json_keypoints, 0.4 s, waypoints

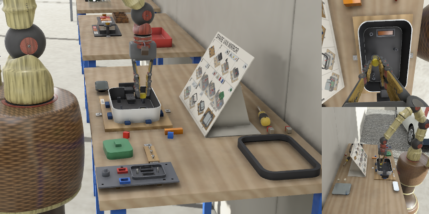R 432 -57 87, -1 0 -100, -93 38 1, 22. Base. Camera -467 -1617 658, 50 80 -33, 85 -53 1
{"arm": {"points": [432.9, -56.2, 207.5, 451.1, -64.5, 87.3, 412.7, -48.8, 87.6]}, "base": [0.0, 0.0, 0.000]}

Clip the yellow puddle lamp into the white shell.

{"arm": {"points": [433.2, -56.8, 190.3, 447.1, -64.5, 70.3, 417.4, -52.4, 70.4]}, "base": [0.2, 0.1, 0.000]}
